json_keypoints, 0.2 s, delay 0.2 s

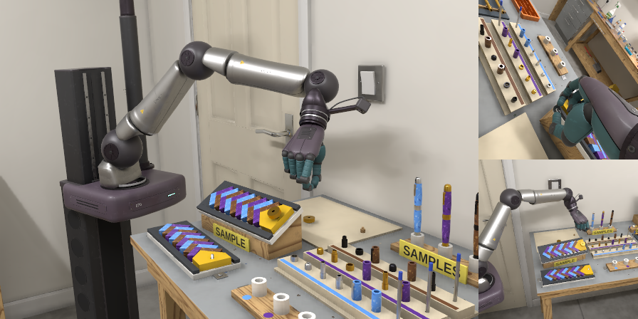R 686 16 992, 0 0 -100, 21 -98 0, 5, tips 17 32 107, 19 60 108, 6 45 65, -10 41 58, -21 41 53. Base. Camera 1246 -856 1295, -64 74 -22, 76 65 -4
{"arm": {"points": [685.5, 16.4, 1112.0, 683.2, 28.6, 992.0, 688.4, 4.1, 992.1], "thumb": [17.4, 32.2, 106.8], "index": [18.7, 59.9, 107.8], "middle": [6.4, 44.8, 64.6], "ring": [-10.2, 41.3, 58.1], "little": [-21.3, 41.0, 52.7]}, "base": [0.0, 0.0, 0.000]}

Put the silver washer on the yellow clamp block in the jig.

{"arm": {"points": [634.4, -85.7, 1114.5, 629.4, -77.1, 994.5, 639.5, -94.4, 994.5], "thumb": [18.0, 35.8, 105.1], "index": [19.2, 55.9, 106.1], "middle": [6.4, 44.9, 64.6], "ring": [-9.6, 40.9, 58.4], "little": [-20.8, 40.9, 52.7]}, "base": [-0.2, -0.2, 0.000]}
